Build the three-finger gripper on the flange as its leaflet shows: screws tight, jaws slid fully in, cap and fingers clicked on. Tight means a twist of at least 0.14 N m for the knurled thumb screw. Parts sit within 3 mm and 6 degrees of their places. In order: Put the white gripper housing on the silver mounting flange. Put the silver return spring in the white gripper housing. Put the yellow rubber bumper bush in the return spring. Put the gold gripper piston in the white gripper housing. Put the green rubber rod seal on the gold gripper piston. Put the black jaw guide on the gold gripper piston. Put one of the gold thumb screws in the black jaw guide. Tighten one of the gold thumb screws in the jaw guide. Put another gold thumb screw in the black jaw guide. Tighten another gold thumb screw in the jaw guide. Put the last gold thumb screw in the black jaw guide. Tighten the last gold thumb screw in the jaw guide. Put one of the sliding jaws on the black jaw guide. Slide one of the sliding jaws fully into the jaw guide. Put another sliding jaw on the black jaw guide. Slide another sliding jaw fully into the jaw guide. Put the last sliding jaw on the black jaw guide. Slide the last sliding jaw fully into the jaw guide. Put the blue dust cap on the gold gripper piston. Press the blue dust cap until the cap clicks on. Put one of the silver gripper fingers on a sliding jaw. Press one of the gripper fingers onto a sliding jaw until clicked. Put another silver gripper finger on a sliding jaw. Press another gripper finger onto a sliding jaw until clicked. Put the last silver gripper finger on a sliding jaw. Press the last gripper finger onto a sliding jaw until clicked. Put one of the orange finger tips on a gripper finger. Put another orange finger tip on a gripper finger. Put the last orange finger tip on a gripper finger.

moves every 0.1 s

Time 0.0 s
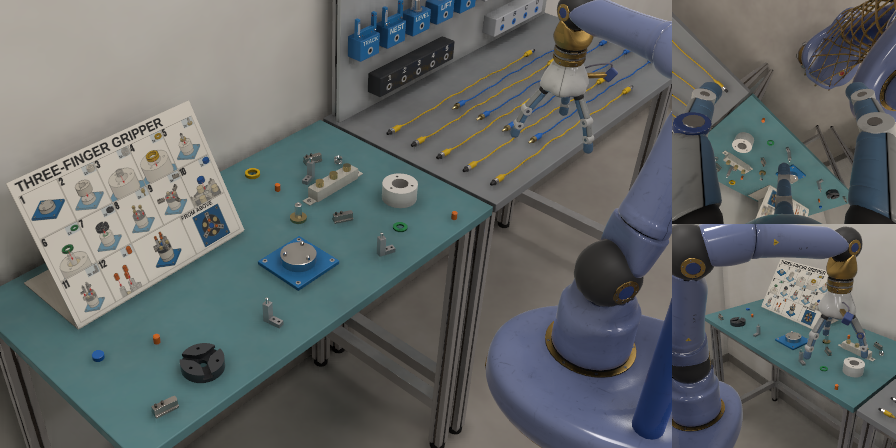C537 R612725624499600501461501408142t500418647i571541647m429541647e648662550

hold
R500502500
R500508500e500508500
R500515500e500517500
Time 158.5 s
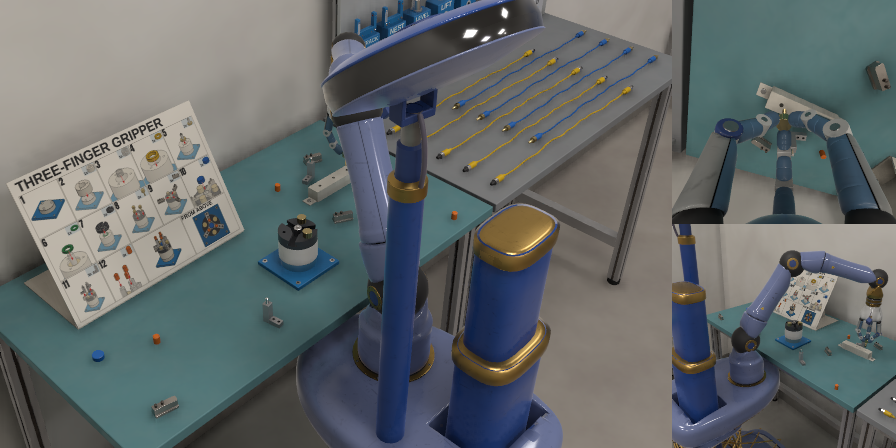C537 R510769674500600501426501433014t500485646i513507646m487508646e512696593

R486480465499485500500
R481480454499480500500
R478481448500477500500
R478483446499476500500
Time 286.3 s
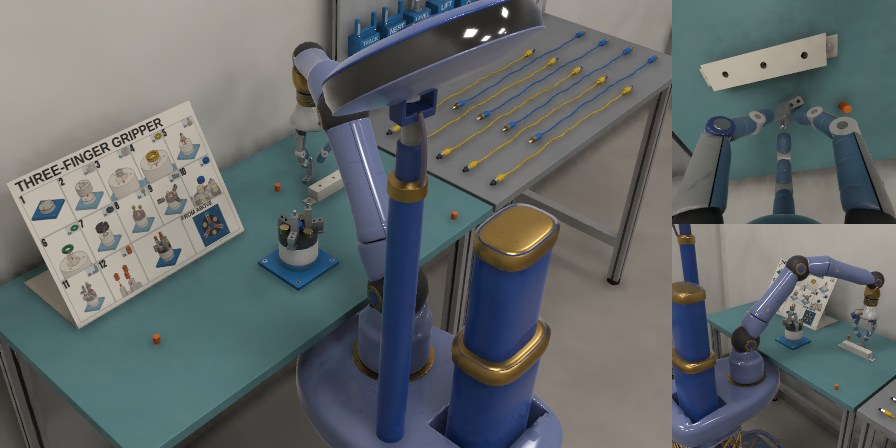C537 R489778678500600501400500493028t500478646i519511647m481511647e507702599

R500508500
R500504500
hold
hold
Rt500502500i498499500m503498500
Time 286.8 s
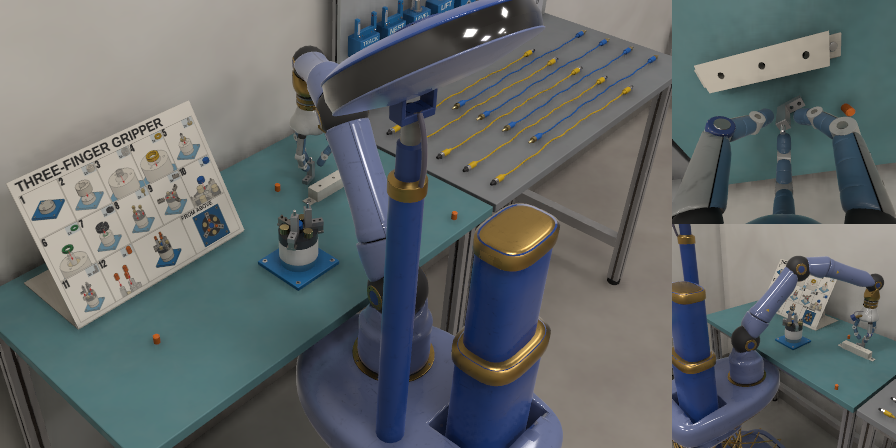C537 R489780678500600501400500493028t500478646i519511647m481511647e506702600

Rt500505500i496498500m505497500
Ri496498500
Rt500505500i496498500m505497500
Rt500505500i496497500m505497500
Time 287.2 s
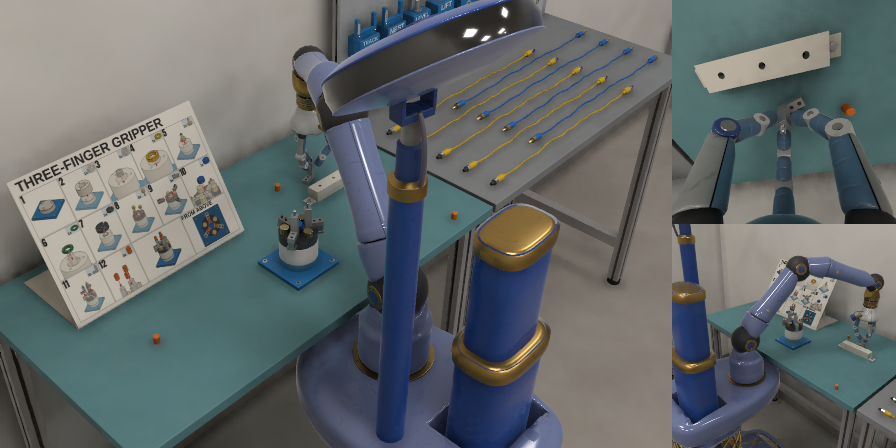C537 R489780678500600501400500493017t500483647i515508647m486508647e506702600

Rt500505500i496497500m505497500
Rt500499500i495497500m501499499
Ri497499500
Rt500505497i496498497m507495496
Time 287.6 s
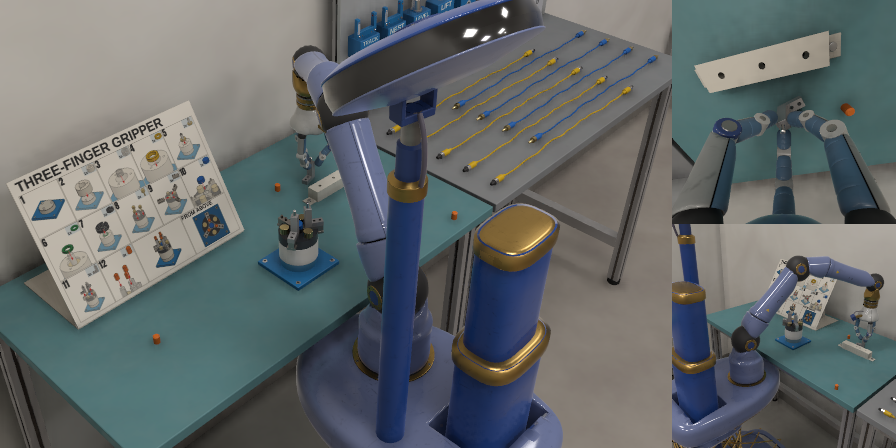C537 R489780678500600501400500493015t500483647i511506647m487508647e506702600

Rt500510496i493496495m511493494
Rm511494496
Rt500508497m509494496
hold
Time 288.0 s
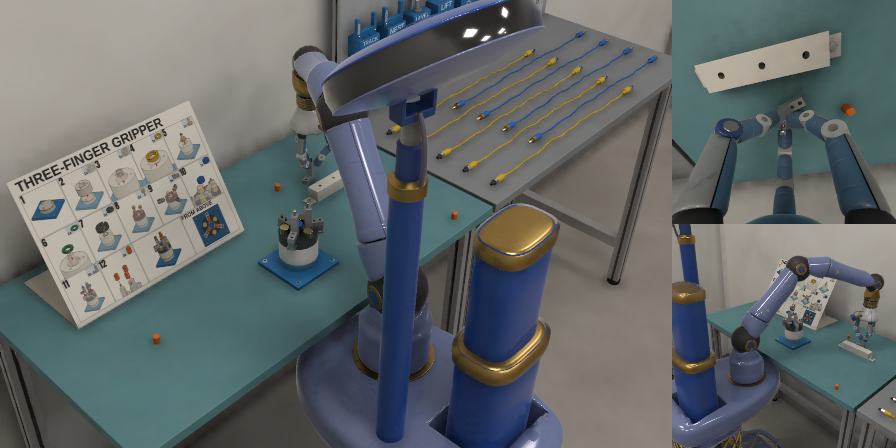C537 R489780678500600501400500493012t500485647i511506646m489508647e506702600

Rm508492495
hold
hold
R500496500
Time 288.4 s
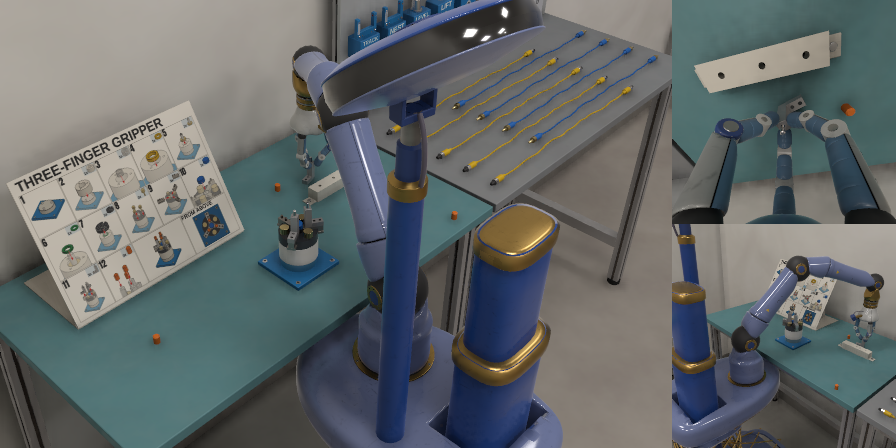C537 R489780678500600501400500493012t500485647i511506646m488508647e506702600

R500492498500501500500
R500486491500506500500
R498482483500512500500
R496478470500521500500
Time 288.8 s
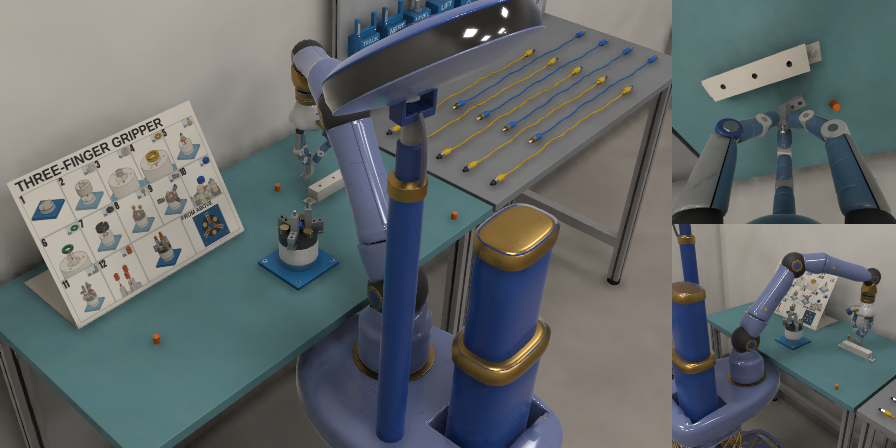C537 R488774673500600501400500507012t500485647i511506646m488508647e507699596

R495476459500529500500
R494475451500534500500t500509496i493496496m510491494
R494476448499537500500t500510495i492495495m511490493
R494477446499538500500i491495495
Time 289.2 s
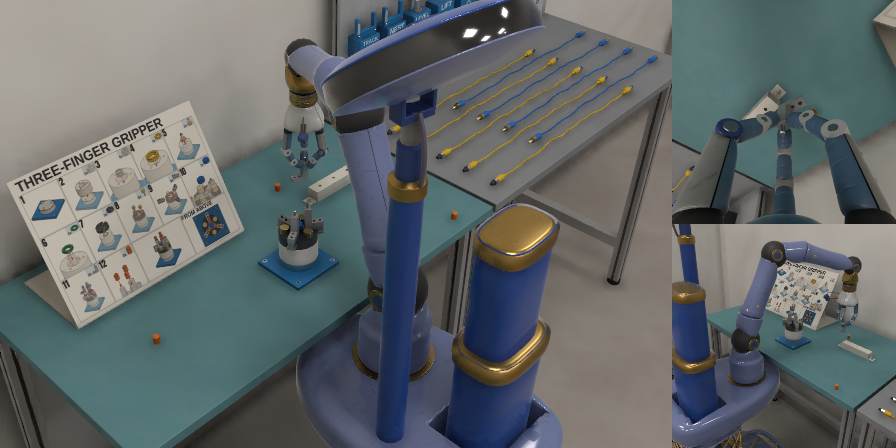C537 R486763652499600502416498555011t500485647i511506646m489507647e512689577

R494478445499539500500
R494479445499539500500t500510496m511489493
R493481445498539500500
R493482444498539500500
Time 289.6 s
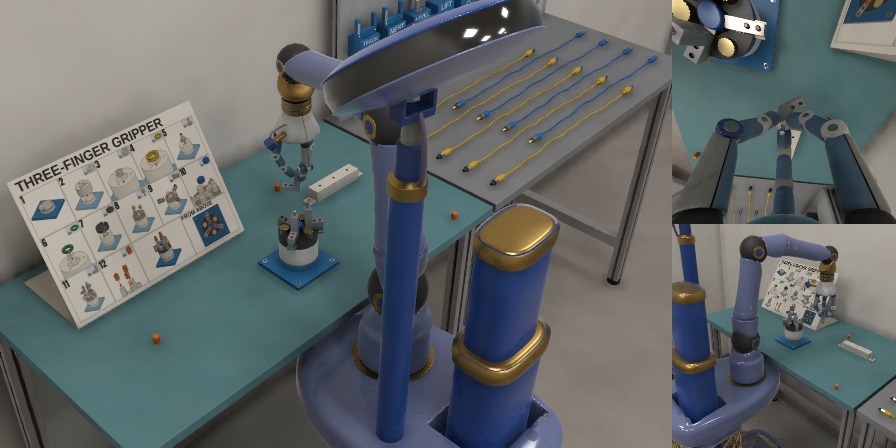C537 R483755628499600502460498592011t500485647i511506646m488507647e526683561

R494483445498539500500
R494485448499537500500
R494489454499533500500
R496496465498525500500
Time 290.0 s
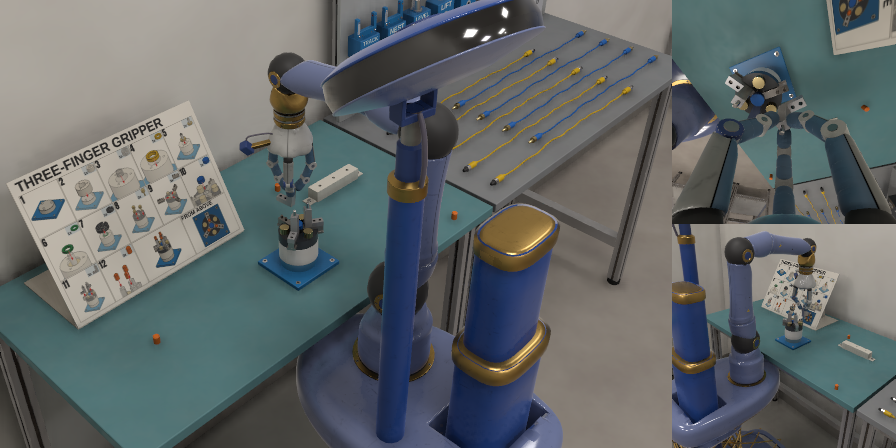C537 R481750607499600502511498599011t500485647i511506646m488507647e540683551

R497502477498517500500i492495496
R498505488499508500500
R499504496t500509496i494496497m509490494
R500502500t500508496i496498498m508491495
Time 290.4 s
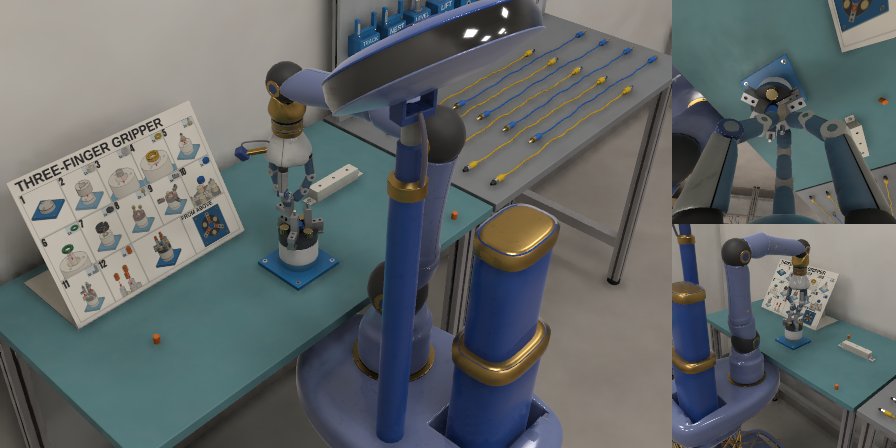C537 R481751602499600501521499598011t500485647i511506646m488507647e543683549

R500501500499500500500
R500500500
Rt500509496i496497498
hold
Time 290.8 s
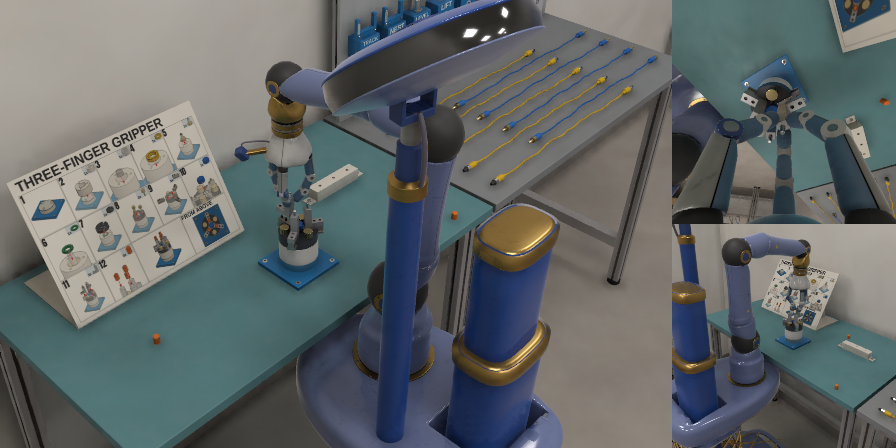C537 R481752602499600501522500598012t500485647i511506646m488507647e542683549

R500504501499500497500
R500509502498500495500
R499511501
R500509500
